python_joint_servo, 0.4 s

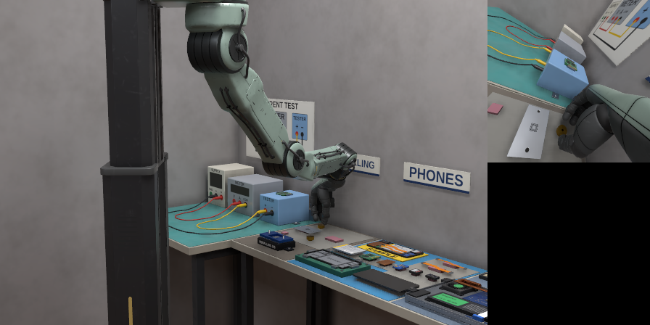R joints -55 38 52 32 -68 -57, 383 626 38, -1 2 -100, -28 96 2, 30, tips 19 32 148, 31 81 150, 8 81 150, -14 48 80. Torso joints 684. Base. Camera 185 -1596 578, -3 99 -16, 100 3 -1
arm.servo_j([-0.957, 0.664, 0.914, 0.552, -1.181, -1.003])
arm.gripper.move(0.030)
arm.move_thumb(0.019, 0.032, 0.148)
arm.move_index(0.031, 0.081, 0.150)
arm.move_middle(0.008, 0.081, 0.150)
arm.move_ring(-0.014, 0.048, 0.080)
torso.move(0.684)
base.move(0.000, 0.000, 0.000)

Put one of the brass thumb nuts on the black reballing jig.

arm.servo_j([-0.958, 0.674, 0.853, 0.563, -1.137, -1.032])
arm.move_index(0.031, 0.080, 0.150)
